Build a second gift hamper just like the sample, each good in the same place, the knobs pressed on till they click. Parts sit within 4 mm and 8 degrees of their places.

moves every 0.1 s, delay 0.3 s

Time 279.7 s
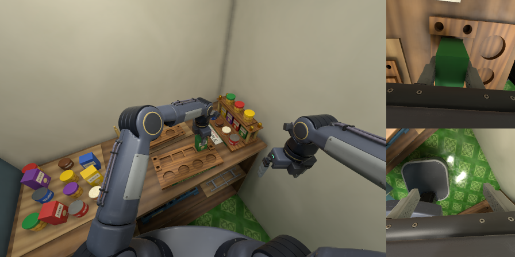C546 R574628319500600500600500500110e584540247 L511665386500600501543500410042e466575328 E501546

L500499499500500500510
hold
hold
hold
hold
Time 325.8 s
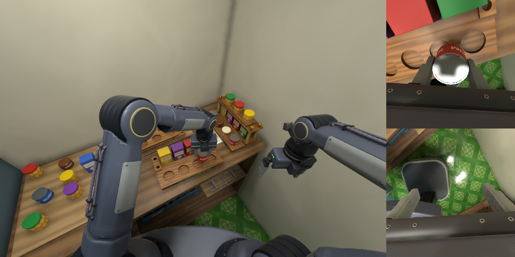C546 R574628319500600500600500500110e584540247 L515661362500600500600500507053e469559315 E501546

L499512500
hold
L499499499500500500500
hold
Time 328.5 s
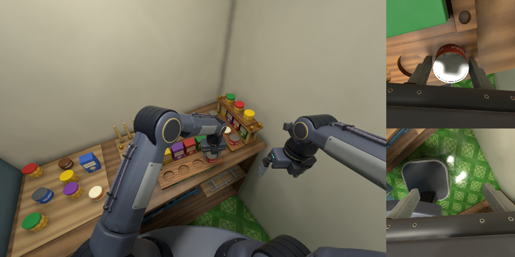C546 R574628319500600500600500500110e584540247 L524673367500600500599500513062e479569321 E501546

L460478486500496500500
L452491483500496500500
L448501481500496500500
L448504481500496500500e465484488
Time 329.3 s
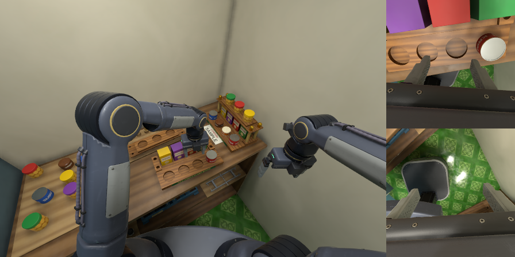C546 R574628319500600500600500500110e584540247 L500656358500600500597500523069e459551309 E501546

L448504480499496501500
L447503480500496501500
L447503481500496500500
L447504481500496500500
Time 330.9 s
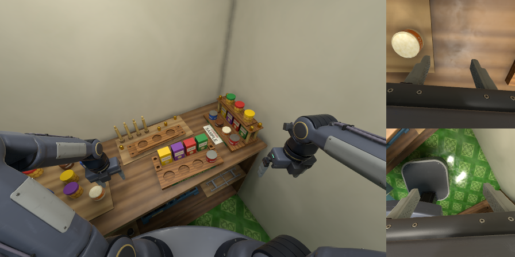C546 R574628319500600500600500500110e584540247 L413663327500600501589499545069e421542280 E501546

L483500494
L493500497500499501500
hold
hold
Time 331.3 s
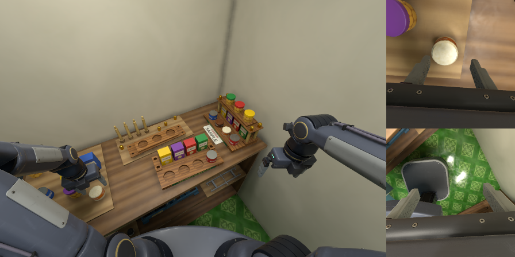C546 R574628319500600500600500500110e584540247 L396664321501600501587499549069e417543278 E501546

hold
L501506499
L501513500
L501520500
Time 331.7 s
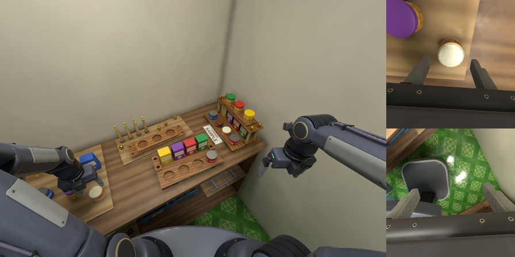C546 R574628319500600500600500500110e584540247 L394664320500600501587500549069e416543278 E501546

L500523500
L500521499
L500516499500500500500
L501509499
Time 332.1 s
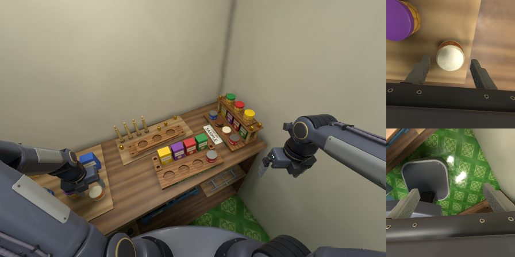C546 R574628319500600500600500500110e584540247 L395669320500600500587500549069e415545282 E501546

hold
hold
L500499499500500500460
L500499499500500500460
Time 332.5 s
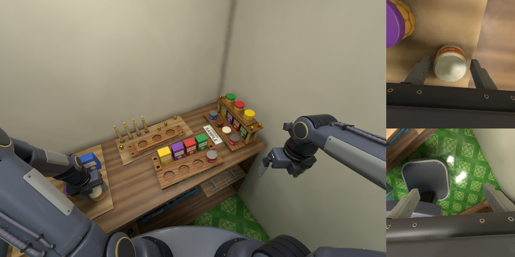C546 R574628319500600500600500500110e584540247 L395676320500600500587500550069e413549288 E501546

L500499499500500500460
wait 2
L500499499500500500460
L500499499500500500490
L500499499500500500490
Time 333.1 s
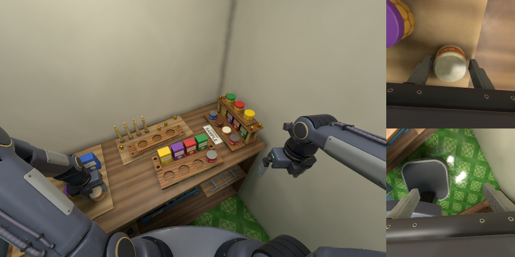C546 R574628319500600500600500500110e584540247 L395677320500600500587500550056e413549288 E501546

L500499499500500500490
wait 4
L500491499
L503482500500499500500
L515477504500497500500
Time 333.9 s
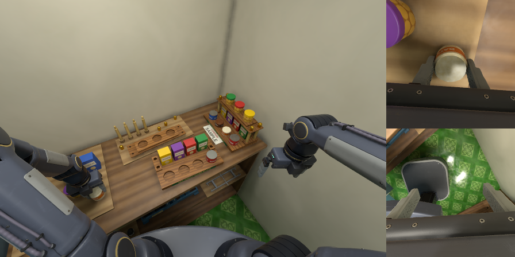C546 R574628319500600500600500500110e584540247 L395677320500600500587500550052e413549288 E501546

L529479509500495500500
L541485513500494500500
L550492516500494500500
L553496517500494500500
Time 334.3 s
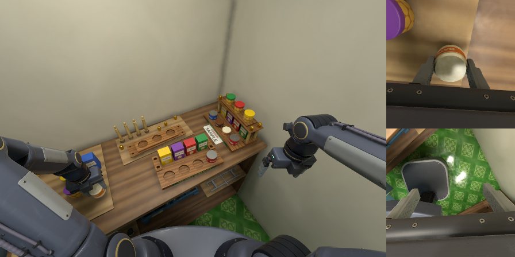C546 R574628319500600500600500500110e584540247 L398670322500600500585500552052e415546284 E501546

L552497516500494500500
L552497516501494499500
L553497517501494499500
L552497517500494500500
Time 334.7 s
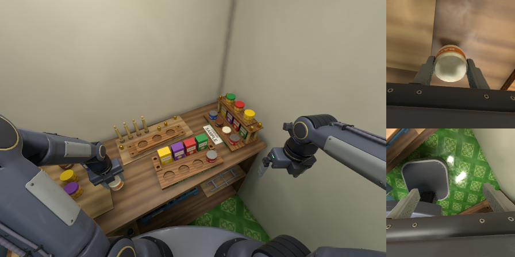C546 R574628319500600500600500500110e584540247 L418667329499600500581501559052e423543285 E501546

L553496517500493500500
L553496516500493499500
L552496516500494499500
L551497516500494499500
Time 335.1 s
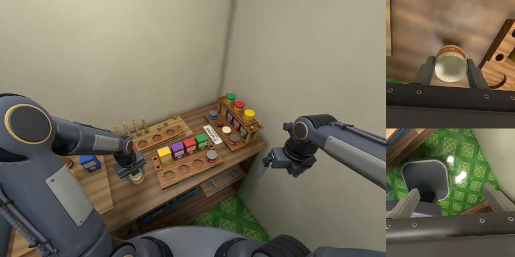C546 R574628319500600500600500500110e584540247 L440666336499600500575501566052e432542292 E501546

L552497517501494500500
L551497517501494500500
L552496517500494500500
L552496516500494499500
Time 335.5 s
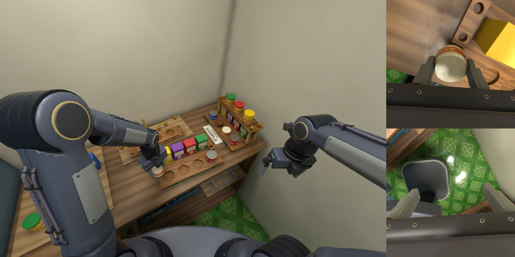C546 R574628319500600500600500500110e584540247 L462665343500600499568500573052e444543298 E501546

L552496517501494499500
L552497517501494499500
L550498516500494500500
L544506514500495500500
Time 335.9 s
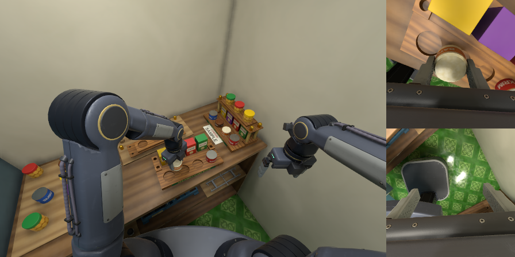C546 R574628319500600500600500500110e584540247 L484663351500600500561500579052e458547303 E501546

L533515510500495500500
L518520506501496499500e514516513
L506518502
L499510500
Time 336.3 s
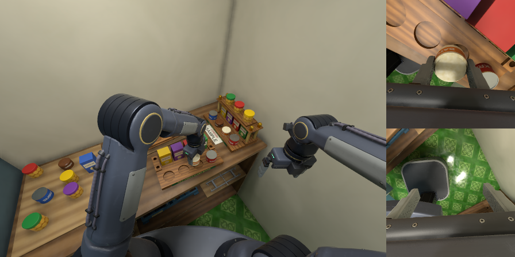C546 R574628319500600500600500500110e584540247 L504665357499600499555501584052e472552307 E501546

L498503498500500500500
L499499499
hold
hold
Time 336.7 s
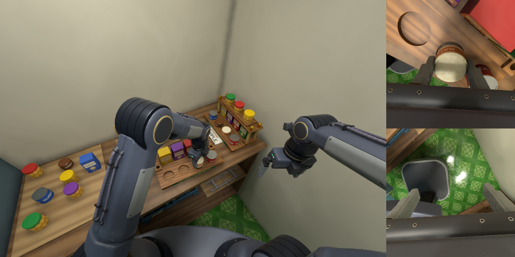C546 R574628319500600500600500500110e584540247 L507671358500600500553500585052e476557311 E501546

L499501499
L498502499
L498504499
L499504500
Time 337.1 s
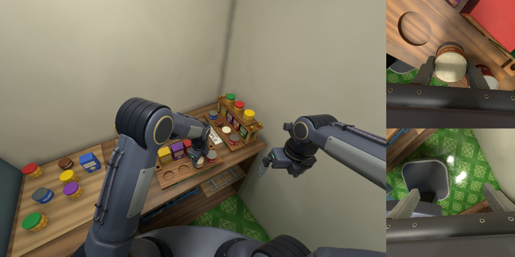C546 R574628319500600500600500500110e584540247 L507671358500600500552500585052e476558311 E501546

L499505499
L499505499
L499505499
L499505499
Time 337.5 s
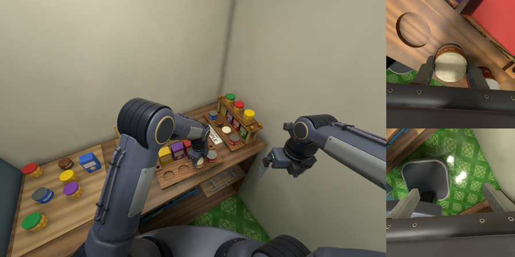C546 R574628319500600500600500500110e584540247 L507673359500600500552500585052e477558312 E501546

L499504499
L499502499
hold
hold
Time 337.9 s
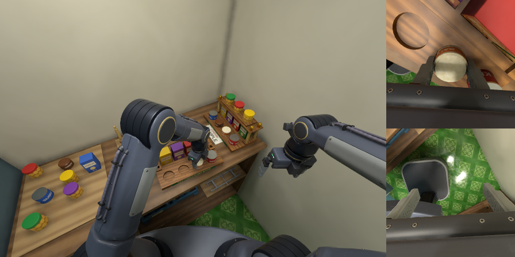C546 R574628319500600500600500500110e584540247 L507676358500600500552500585052e478560313 E501546

L499500499500500500510
hold
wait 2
L500496499
L500487499
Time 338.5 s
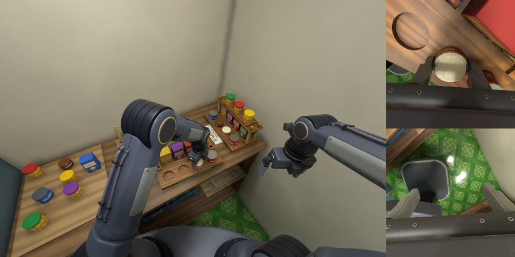C546 R574628319500600500600500500110e584540247 L507676358500600500552500585062e478560313 E501546

L499476500500500500507
L499462500501501500500
L496453499501502500500
L488451499501503501500
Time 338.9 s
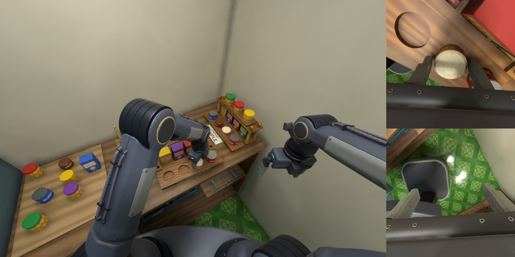C546 R574628319500600500600500500110e584540247 L507673358500600500552500585069e477559312 E501546

L474456499500503501500
L459473499500503501500
L447487499501503501500
L443496498501503501500
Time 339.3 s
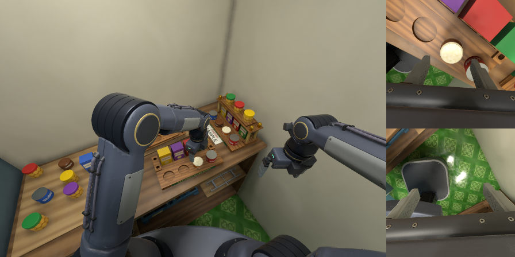C546 R574628319500600500600500500110e584540247 L504654359499600501555499583069e471551305 E501546

L443498498501503501500
L444499499
L444499499500502501500
L444499498500503502500
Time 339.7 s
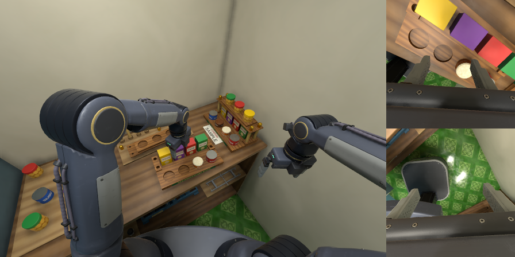C546 R574628319500600500600500500110e584540247 L483649358498600502559499581069e459544300 E501546

L443499498501503502500
L443499498501503501500
L444499499501503501500
L444499499501502501500
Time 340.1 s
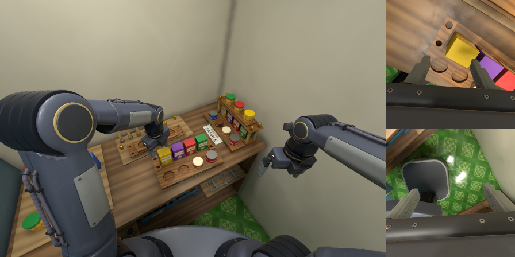C546 R574628319500600500600500500110e584540247 L459649358497600503562500579069e447542296 E501546

L443499499501502501500
L444498499501503501500
L443499499501503502500
L444499498501503502500
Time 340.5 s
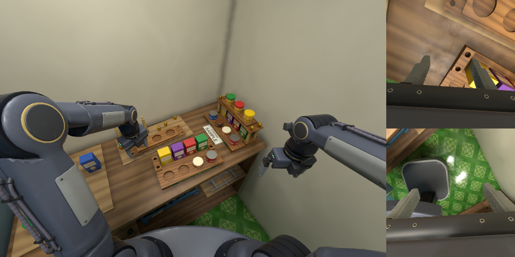C546 R574628319500600500600500500110e584540247 L436649358496600505565499576069e437542293 E501546

L445499498501503501500
L445498499501502501500
L445498499501502501500
L444499498501503501500
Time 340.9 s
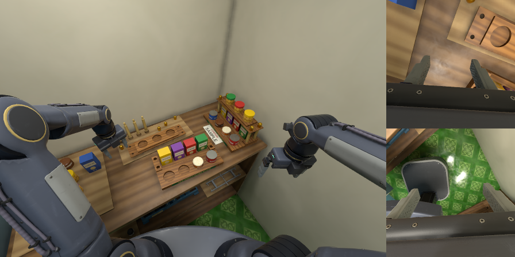C546 R574628319500600500600500500110e584540247 L412649357495600506568499573069e429543292 E501546

L444499498501503501500
L444499499501503502500
L445499499
L444499499501502501500
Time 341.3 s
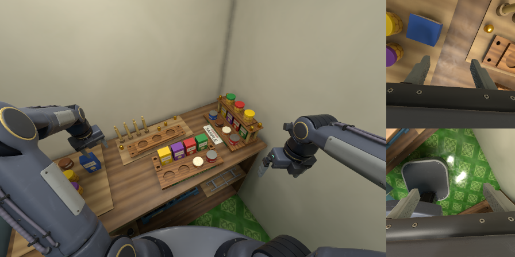C546 R574628319500600500600500500110e584540247 L389648357494600507571499570069e422546293 E501546

L445499498501503501500
L445499498501503502500
L446500499501503502500
L450505499501503501500
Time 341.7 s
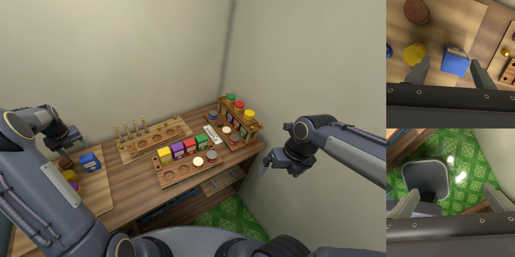C546 R574628319500600500600500500110e584540247 L366648357493599508573499568069e413552296 E501546

L460511499501502501500
L477516499501501501500
L492515499501501501500
L499508499
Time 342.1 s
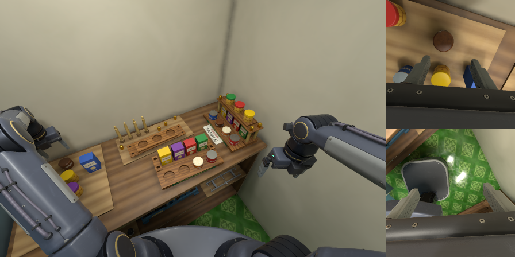C546 R574628319500600500600500500110e584540247 L344650356492599510576500565069e404562300 E501546

hold
hold
hold
hold
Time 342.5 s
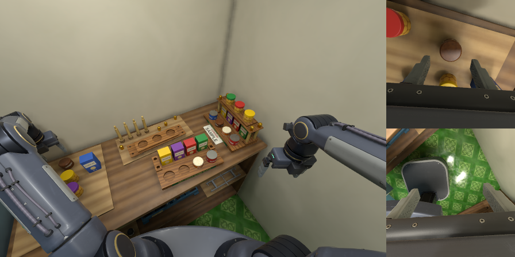C546 R574628319500600500600500500110e584540247 L340655356492599511577500564069e399568302 E501546

hold
L501498499
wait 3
L499506500
L498515502
L498526502
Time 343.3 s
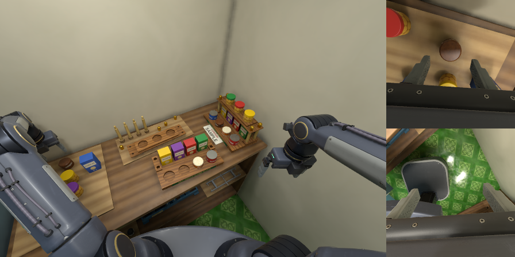C546 R574628319500600500600500500110e584540247 L340655356491599511577500564069e400567302 E501546

L500533501
L501535499
L501529499
L501522499
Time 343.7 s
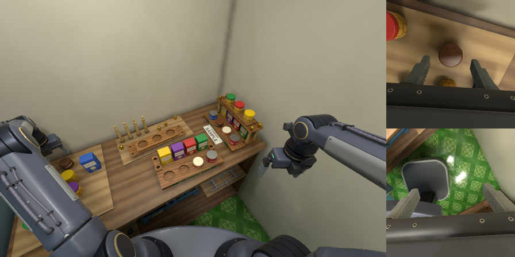C546 R574628319500600500600500500110e584540247 L339663357491599510577500564069e398571304 E501546

L501517499
L500508499
hold
hold
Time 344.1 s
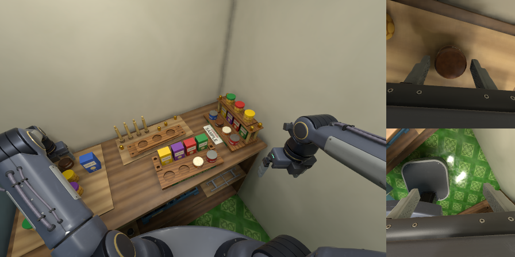C546 R574628319500600500600500500110e584540247 L339674357491599510577500564069e396577306 E501546

L501499499500500500460
L501499499500500500460
L501499499500500500460
hold
L500499499500500500460
L500499499500500500490
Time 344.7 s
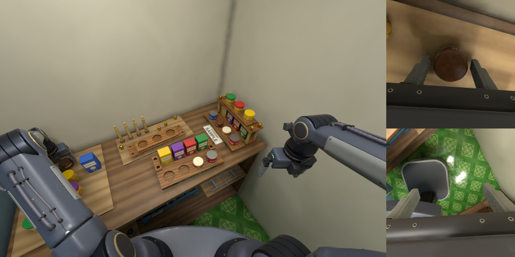C546 R574628319500600500600500500110e584540247 L339676357492599510577500564068e395578307 E501546

L500499499500500500490
L500499499500500500490
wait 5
L501490499
L501479499500501501500
L501463500501503501500
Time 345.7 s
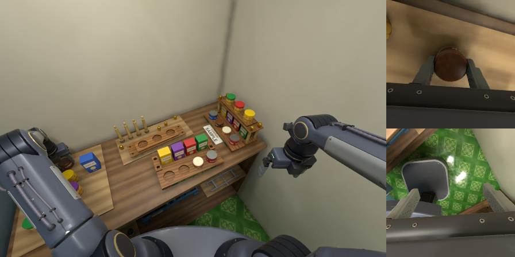C546 R574628319500600500600500500110e584540247 L339676357492599510577500564052e395578307 E501546

L502452500500505500500
L507445499500505499500
L514447499500505500500
L529459498500505500500
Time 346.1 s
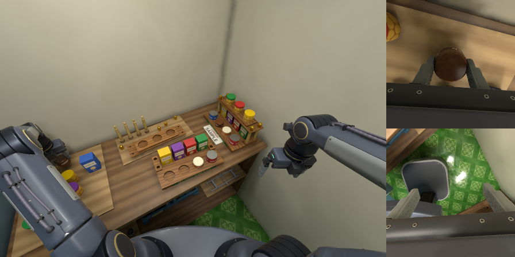C546 R574628319500600500600500500110e584540247 L339666357491599511579500562052e397574305 E501546

L544472497500506500500
L553485496500506500500
L557494496500506500500
L556500497499505499500
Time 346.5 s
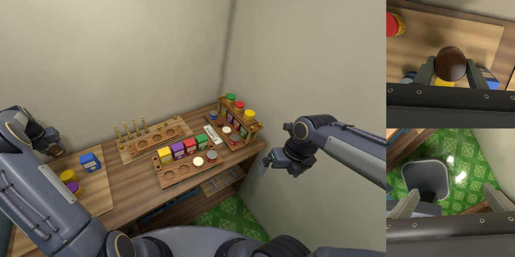C546 R574628319500600500600500500110e584540247 L347647357492599512583500555052e403562299 E501546

L557500497500505499500
L558499496500505500500
L557499496500506500500
L557500496500506499500
